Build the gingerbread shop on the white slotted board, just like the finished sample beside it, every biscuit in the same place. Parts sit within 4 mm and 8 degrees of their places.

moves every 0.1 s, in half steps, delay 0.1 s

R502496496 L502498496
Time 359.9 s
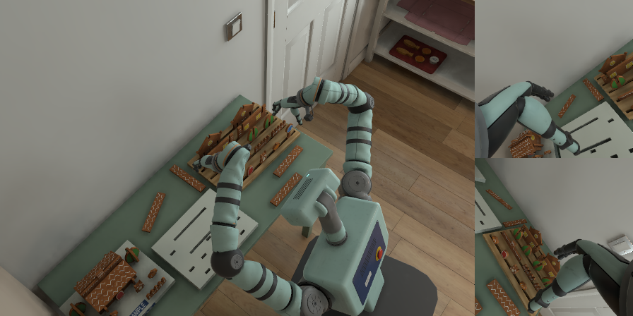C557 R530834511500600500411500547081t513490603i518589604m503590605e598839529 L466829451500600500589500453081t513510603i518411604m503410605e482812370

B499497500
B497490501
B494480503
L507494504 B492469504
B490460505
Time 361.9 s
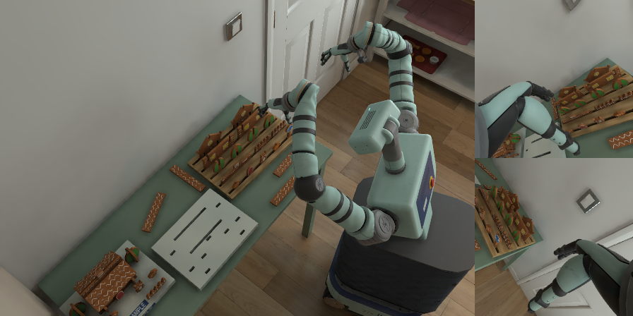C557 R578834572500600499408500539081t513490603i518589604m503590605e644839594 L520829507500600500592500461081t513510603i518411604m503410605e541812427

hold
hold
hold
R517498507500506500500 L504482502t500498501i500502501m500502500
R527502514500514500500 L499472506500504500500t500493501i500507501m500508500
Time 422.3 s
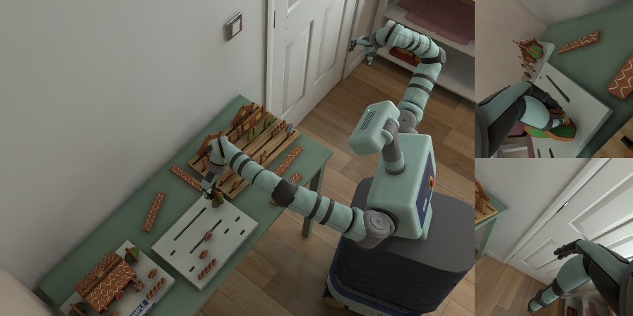C557 R604839588500600500440500580081t513490603i518589604m503590605e675841586 L461893468518598488568496573004t512470605i517453606m503454605e526842440

L502522496500500500500
L502516496t500493498i500504498m500504498
L504508497t500498499i500501499m500501499
Lt500501500i500499500m500499500
Lt500501500i500498500m500498500
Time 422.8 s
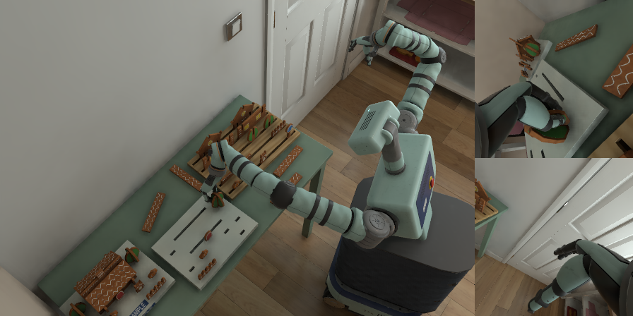C557 R604839588500600500440500580081t513490603i518589604m503590605e675841586 L461898468518598488568497573005t512471605i518453605m503453605e525845440

Lt500502500i500498500m500498500
Lt500502500i500497500m500497500
Lt500505500i500494500m500493500
Lt500505500i500493500m500493500
Li500495500
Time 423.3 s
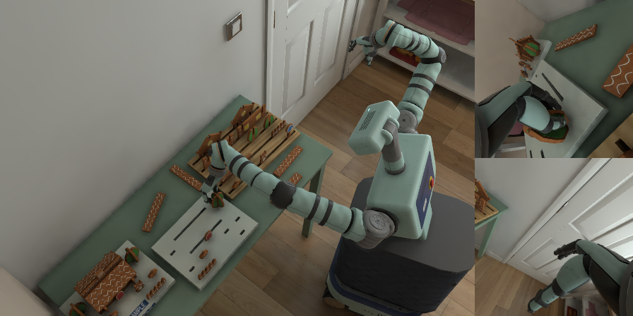C557 R604839588500600500440500580081t513490603i518589604m503590605e675841586 L461898468518598488568497573016t512475605i518447605m503447605e525845440

hold
hold
hold
L502494496
L503482495
L504466497
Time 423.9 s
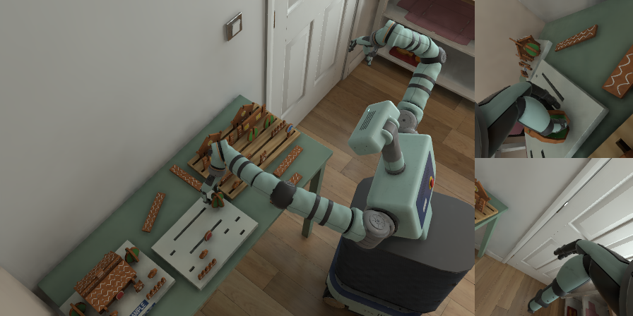C557 R604839588500600500440500580081t513490603i518589604m503590605e675841586 L461896468518598488568497573020t512477605i518444605m503445605e525844439

L506442501500502500500
L512422506500506500500
L526418525502516501500
L540428544504524500500
L548454554506530501500e519460498
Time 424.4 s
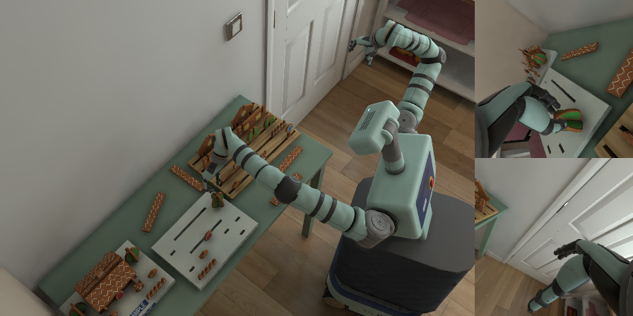C557 R604839588500600500440500580081t513490603i518589604m503590605e675841586 L466878474516598487576496565020t512477605i518444605m503445605e529835440

L553480559506534501500e514468498
L554494562504534500500
L553498563506534501500
L554498562506534501500
L555500560507536499500
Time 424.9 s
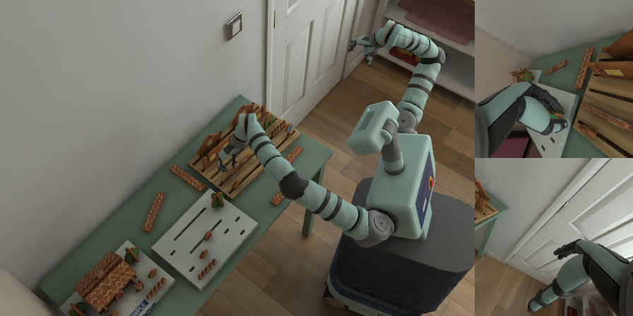C557 R604839589500600500440500580081t513490603i518589604m503590605e674841586 L478876491510599488592495539020t512477605i518444605m503445605e532828439

L554498562507536499500
L553498563506534501500
L553500563506534501500
L554500562507534499500
L552500561507534499500
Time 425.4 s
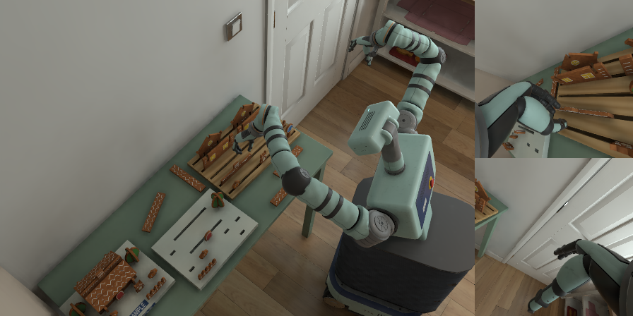C557 R604839589500600500440500580081t513490603i518589604m503590605e675841586 L493876509506599490600495506020t512477605i518444605m503445605e534827441

L552500561506536501500
L554500562506536501500
L554500562506534501500
L552500561506534501500
L552498561506534501500
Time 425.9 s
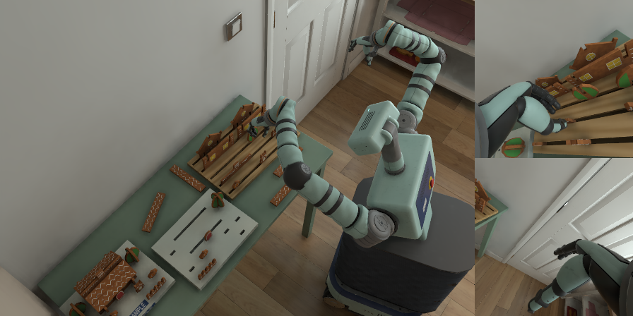C557 R604839589500600500440500580081t513490603i518589604m503590605e674841586 L509877529502600494595496469020t512477605i518444605m503445605e536830449

L552500561507536499500
L552504561507536499500
L551514562508534502500e509524539
L550528560508532502500
L540550545506526501500
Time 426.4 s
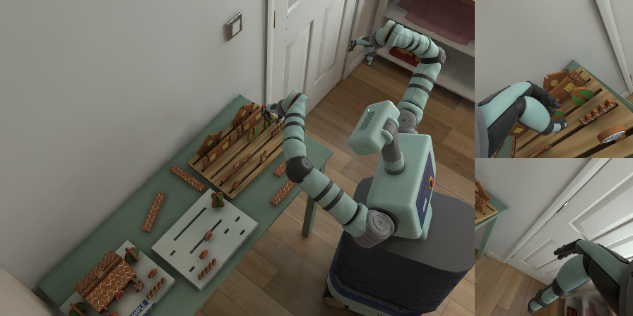C557 R604839589500600500440500580081t513490603i518589604m503590605e675841586 L523881547499600499580500439020t512477605i518444605m503445605e538835458

L526566529504518500500
L513558514503510499500
L505538503
L502516496
hold
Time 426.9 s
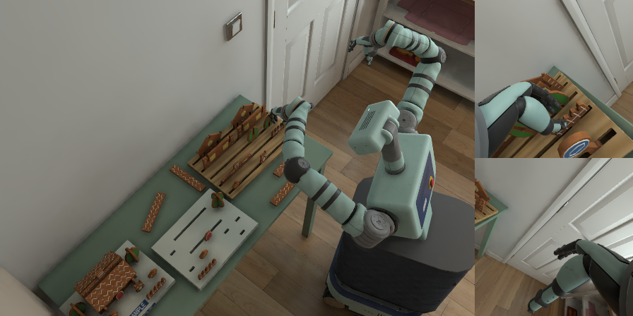C557 R604839589500600500440500580081t513490603i518589604m503590605e675841586 L526894552499600501574501433020t512477605i518444605m503445605e537843461

hold
hold
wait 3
L499496497
hold
hold
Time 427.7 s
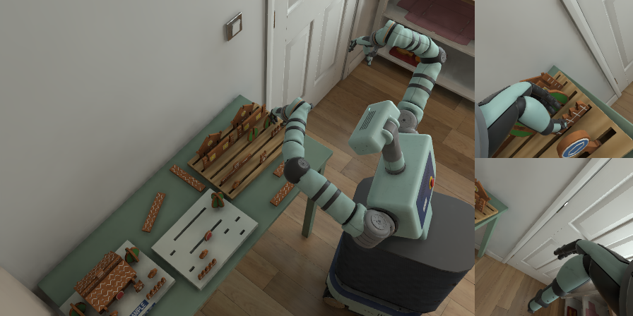C557 R604839588500600500440500580081t513490603i518589604m503590605e675841586 L526894552499600501574501433020t512477605i518444605m503445605e537843461

hold
L502504496
L502514496498500499500
L502526496
L502534496
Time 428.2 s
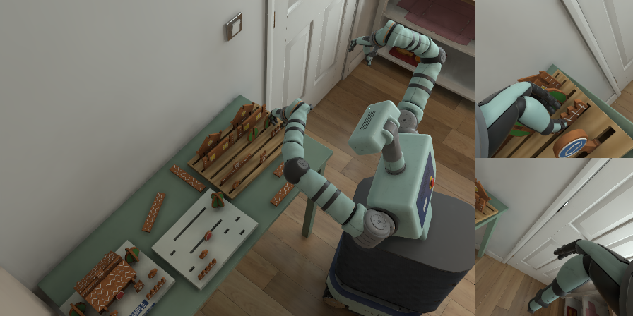C557 R604839588500600500440500580081t513490603i518589604m503590605e675841586 L526898552500600500574500433020t512477605i518444605m503445605e536845461

L502528496
L502518496
L502508496
hold
hold
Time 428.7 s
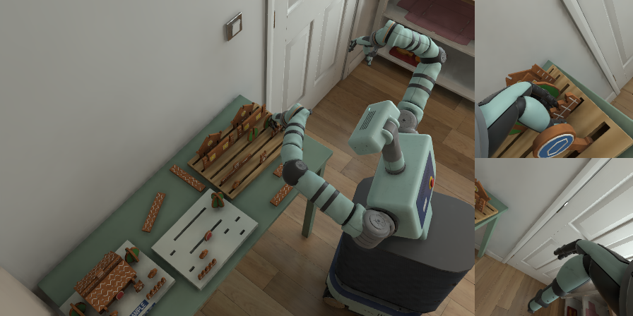C557 R604839588500600500440500580081t513490603i518589604m503590605e675841586 L526903552500600500574500433020t512477605i518444605m503445605e536847462

Lt501494500i500505500m501505500
hold
Lt500494500i500506500m500505500
Lt500494500i500506500m500505500
Lt500495500i500506500m500505500
Lt500495500i500506500m500506500
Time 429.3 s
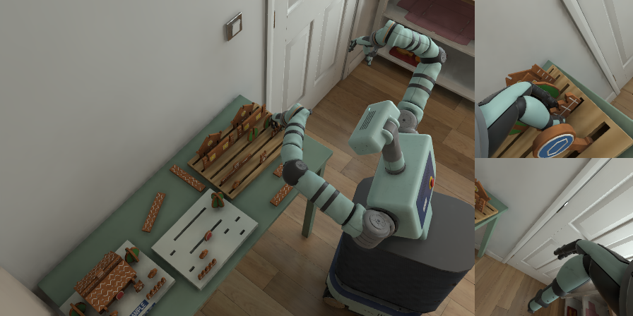C557 R604839588500600500440500580081t513490603i518589604m503590605e675841586 L526903552500600500574500433006t513470605i518452606m503451606e536847462

Lt500497499i500502499m500501499
Lt501493497i500504498m500501498
Lt501489496i500505497m500502498
hold
L501492498t501491497i499506498
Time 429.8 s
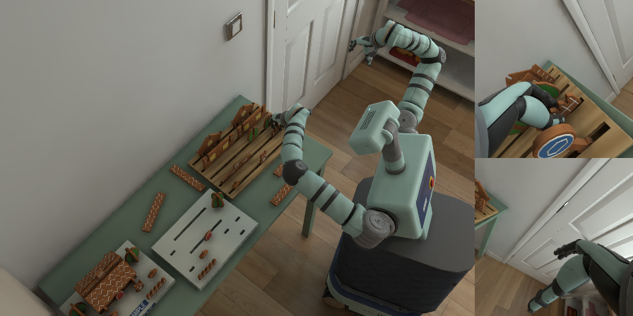C557 R604839589500600500440500580081t513490603i518589604m503590605e675841586 L526903552500600500574500433004t513469605i518453605m503452605e536847462

L501484498m500504499
L502478496
L502472496
L501456494
L498434486e505466491
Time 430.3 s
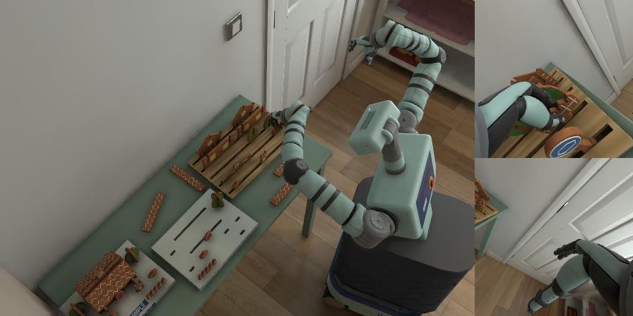C557 R604839589500600500440500580081t513490603i518589604m503590605e675841586 L526896552500600500574500433004t513469604i517453606m503452606e536844461

L491426466501500503500
L482430439
L474446415500500504500
L468470400502498505500
L466486397502498505500
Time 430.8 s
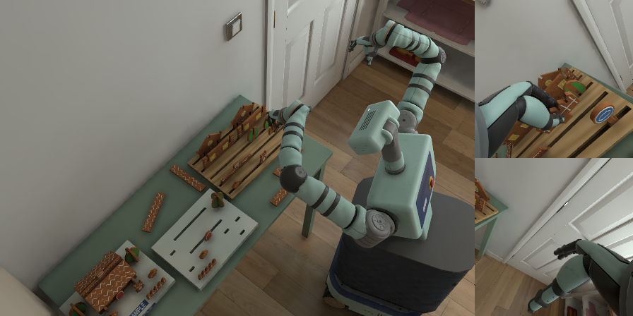C557 R604839588500600500440500580081t513490603i518589604m503590605e675841586 L520882534496600502574504433004t513469604i517453606m503453606e531834443

L467492395499498506500
L467494395497498505500
L468496393498498504500
L468496393500498504500e496502399
L467494395500498504500
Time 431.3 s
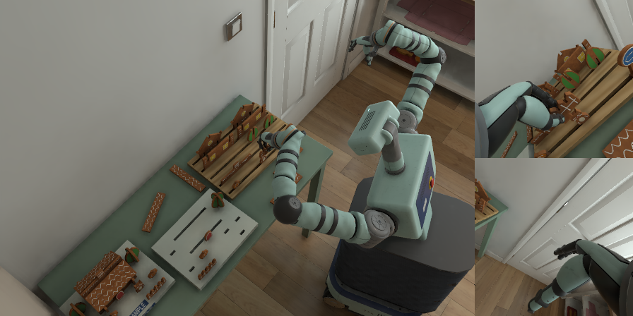C557 R604839588500600500440500580081t513490603i518589604m503590605e675841586 L511881505490599502575509434004t513469604i517453606m503453606e526833414

L467492395499498506500
L467494395499498506500
L467496395500498504500
L468496393500498504500
L468494393499498506500
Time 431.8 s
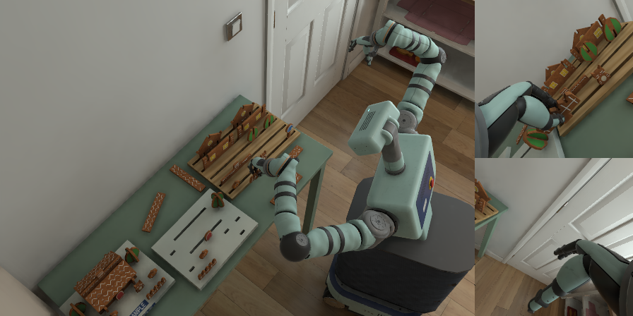C557 R604839588500600500440500580081t513490603i518589604m503590605e675841586 L502879480485599503575513435004t513469604i517453606m503452606e530836391

L467494395499498506500
L467494395500498504500
L467494395500498504500t500492497
L468504400501498507500
L469522403501498507500
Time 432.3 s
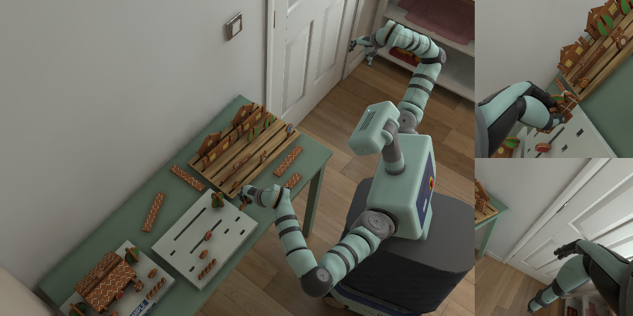C557 R604839588500600500440500580081t513490603i518589604m503590605e675841586 L493879451479598504575518437004t513469604i517453606m503453606e544842366

L476544420
L484566449499498502500
L491566473
L498548490
L502528496
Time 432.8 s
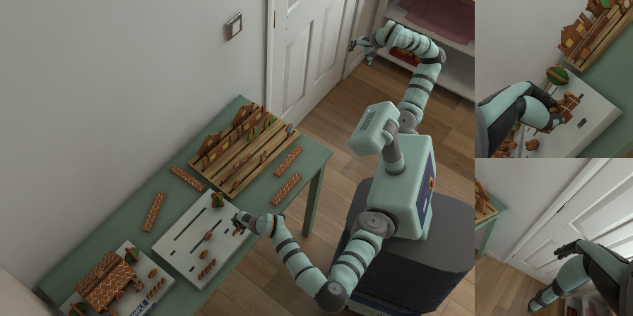C557 R604839588500600500440500580081t513490603i518589604m503590605e675841586 L487895436477597504575520438004t512469604i517453606m503453606e554846357

hold
hold
hold
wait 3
L504496502
hold
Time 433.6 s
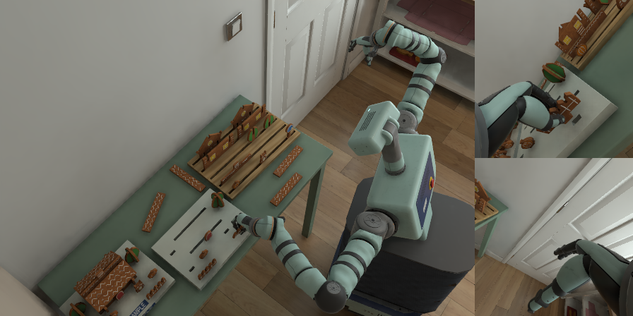C557 R604839588500600500440500580081t513490603i518589604m503590605e675841586 L487896435477597504575520438004t512469604i517453606m503453606e554847357

L502498501
hold
hold
L501496498501502503500
L503496499504504509500
L505498498507504513500
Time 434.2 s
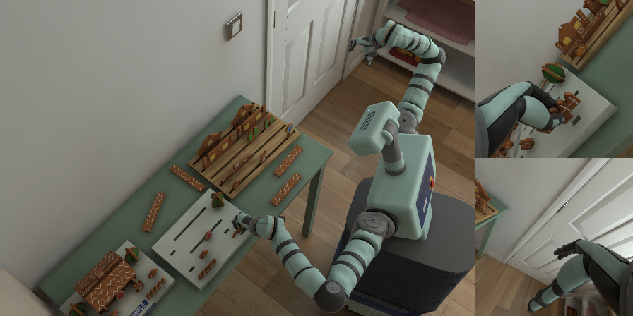C557 R604839588500600500440500580081t513490603i518589604m503590605e675841586 L487896436475597505574522437004t512469604i517453606m503453606e555847356

L507502499505504507500
L507504499
L508506497
L510506498
L512504499
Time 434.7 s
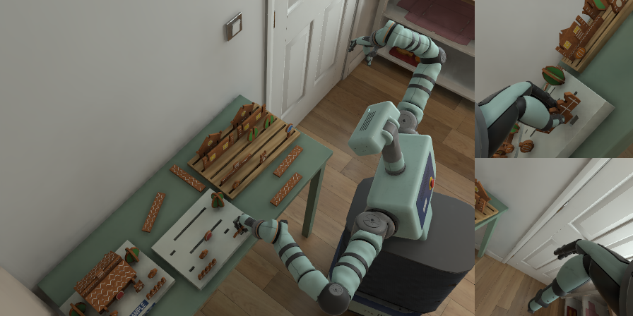C557 R604839588500600500440500580081t513490603i518589604m503590605e675841586 L489898436471595508572527436004t512469604i517453606m503453606e556847355

L510502498
L507500499
L506500501
L500500500497500492500
L491500500497500480500
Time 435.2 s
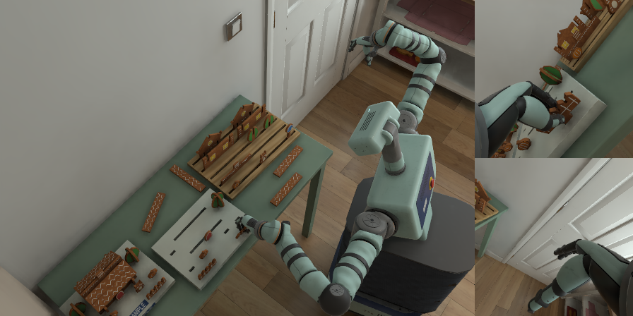C557 R604839588500600500440500580081t513490603i518589604m503590605e675841586 L490899436471595508572527436004t512469604i517453606m503453606e557847355

L488500501497502476500
L488500501494502472500
L492500503495500475500
L497502501t500492498m501504498
L501504498501500498500
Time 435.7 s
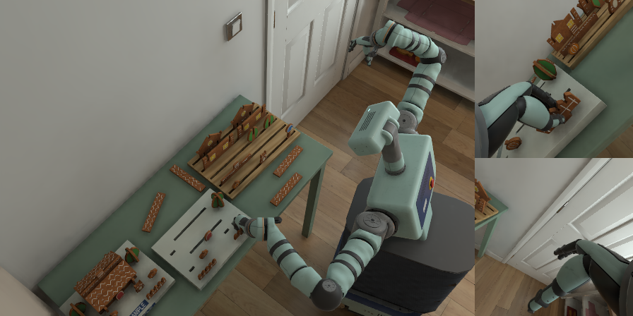C557 R604839588500600500440500580081t513490603i518589604m503590605e675841586 L488900436494600504576507435004t512469604i517453606m503453606e550847359

L503506499
L503506499
hold
hold
Lt500493498i500505498m500503498
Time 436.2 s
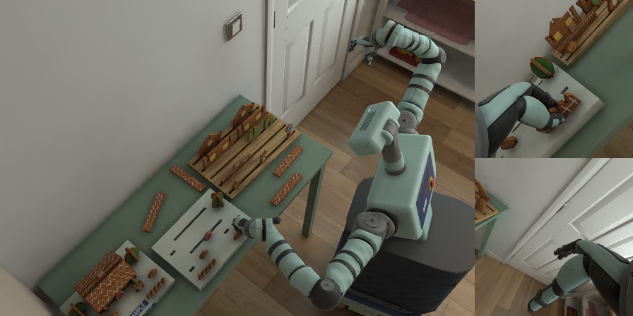C557 R604839588500600500440500580081t513490603i518589604m503590605e675841586 L488902436494600504575507435004t512469605i517453605m504453605e550847359

Lt500497499i500502499m500501499
Lt500501500i500499500m500499500
Lt500501500i500499500m500499500
Lt500502500i500498500m500498500
Lt500502500i500497500m500497500
Lt500505500i500494500m500495500
Lt500506500i500493500m500494500
Lt501504500i500495500
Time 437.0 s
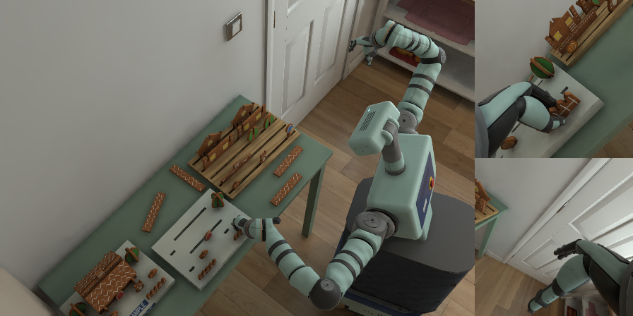C557 R604839588500600500440500580081t513490603i518589604m503590605e675841586 L488902436494600504576507435013t512474605i518448605m504448605e550847359

hold
hold
hold
hold
L500486500
L502472501
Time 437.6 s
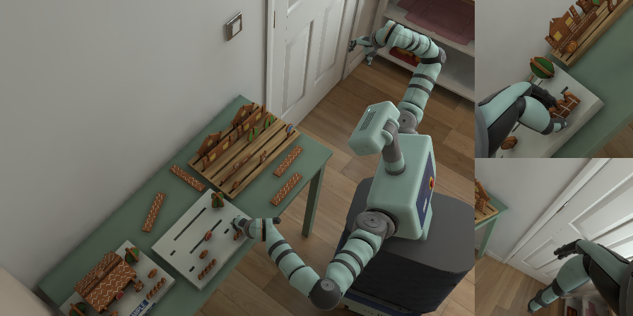C557 R604839588500600500440500580081t513490603i518589604m503590605e675841586 L488902436494600504576507435020t513477605i518444605m504444605e550847359

L502450501
L501430507
L498436535498502499500
L493454566497502496500
L490474585497502496500
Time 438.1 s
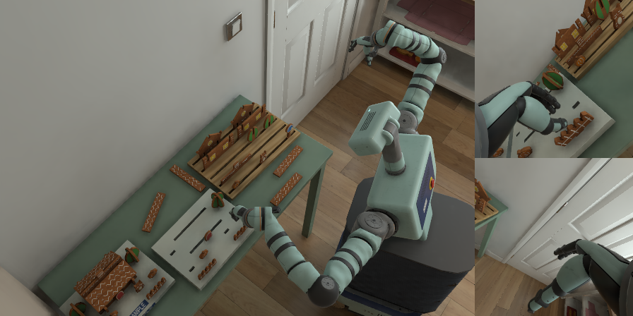C557 R604839588500600500440500580081t513490603i518589604m503590605e675841586 L487887444495600503575506434020t513477605i518444605m504444605e545845364

L491490595497502496500
L492498597e441490580
L491498596498500499500e445492584
L491496596496502498500e449498589
L491500595499502497500e456502590
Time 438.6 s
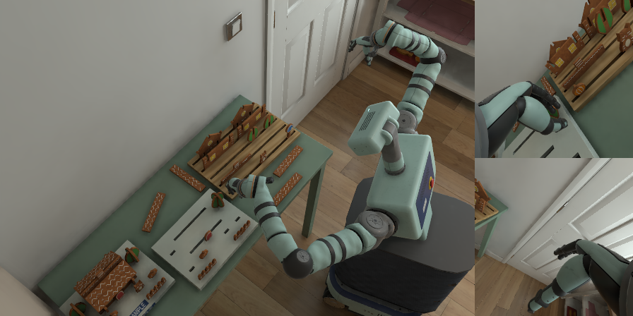C557 R604839588500600500440500580081t513490603i518589604m503590605e675841586 L484886471499600500574501433020t513477605i518444605m504444605e529843386

L492516581499502497500e466506579
L494528564
L497532537
L499528511
L501516498
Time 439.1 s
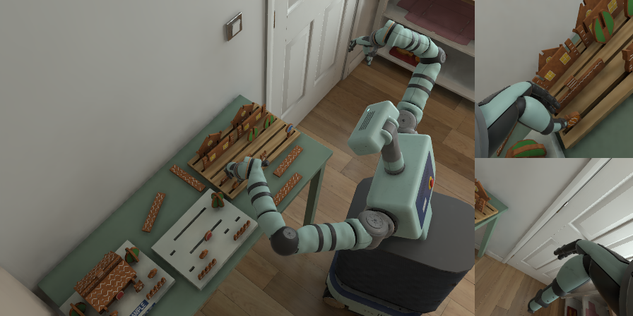C557 R604839588500600500440500580081t513490603i518589604m503590605e675841586 L482893486501600499574499432020t513477605i518444605m504444605e524846399

L502504496500500500500
hold
hold
L503504499502500501500
L504514497
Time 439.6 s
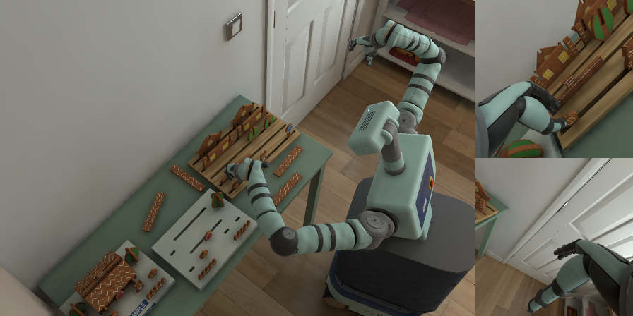C557 R604839588500600500440500580081t513490603i518589604m503590605e675841586 L482895486501600499573499432020t513477605i518444605m504444605e524846399

L502524496
L501530498502500501500
L501526498
L501516498
L504506497
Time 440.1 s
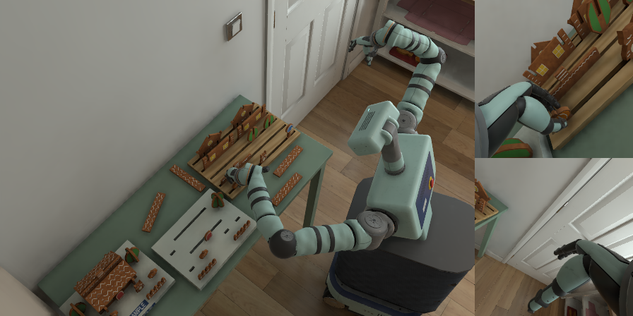C557 R604839588500600500440500580081t513490603i518589604m503590605e675841586 L482902486500600500574500432020t513477605i518444605m504444605e523850399

L504500497
hold
Lt500496500i500503500m500503500
Lt500494500i500506500m500505500
Lt500494500
L501496498t500494500i500506500m500505500
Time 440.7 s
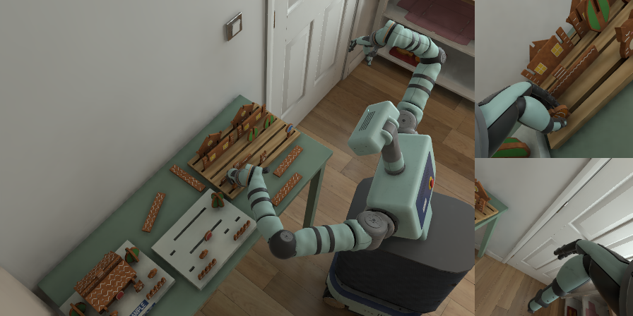C557 R604839588500600500440500580081t513490603i518589604m503590605e675841586 L482903486500600500573500432013t513473605i518448606m504448605e523850399

Lt500495500i500506500m500505500
Lt500495500i500506500m500505500
Lt500499500i500502500
L501490498t500494498i500504498m500501499
L501482498t501489496i500506497m500501498
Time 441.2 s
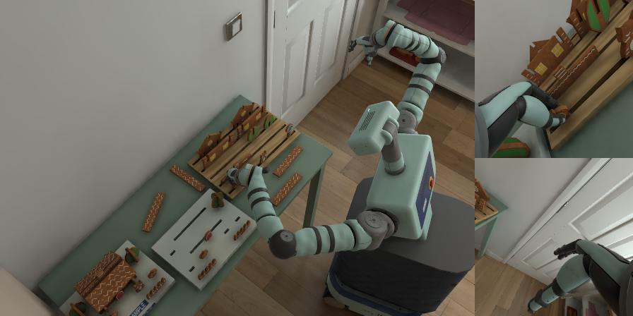C557 R604839588500600500440500580081t513490603i518589604m503590605e675841586 L482902486500600500573500432005t513471606i518453606m504452606e523850399

L503474499
L503468495t501489497i499506498m500503499
L502454479500498504500t501490497i499507498m500504499
L503444459501496507500
L505454430502496513500
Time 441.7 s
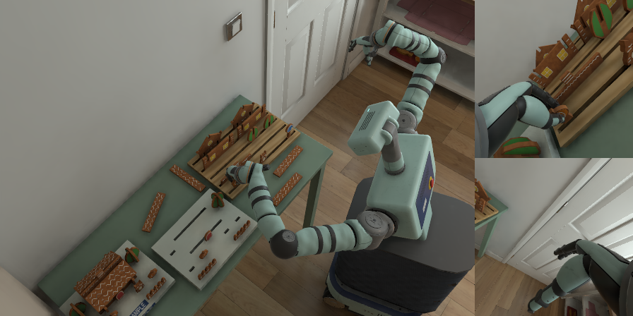C557 R604839588500600500440500580081t513490603i518589604m503590605e675841586 L482893483498600500574502433004t513468605i518452606m504452606e525846394

L507472404504496518500
L506484393503496520500
L506490393504496518500
L505510408503496515500
L504532428501496512500
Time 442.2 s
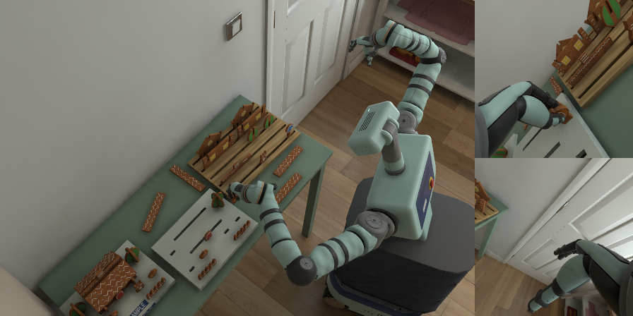C557 R604839588500600500440500580081t513490603i518589604m503590605e675841586 L483888459482598504575516436004t513468605i518453606m504452606e536846373

L503538459501498507500
L503532486
L501516498498500499500
hold
L503498499
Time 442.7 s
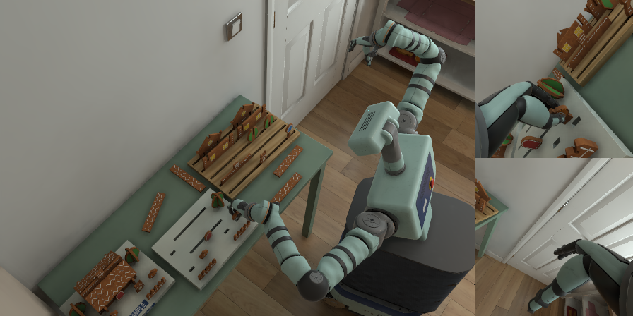C557 R604839588500600500440500580081t513490603i518589604m503590605e674841586 L483896449476597504575521437004t513468605i518452606m504452606e542848366

hold
L503498499502500501500
L505500498505498503500
L508504497507498504500
L511504497507500504500
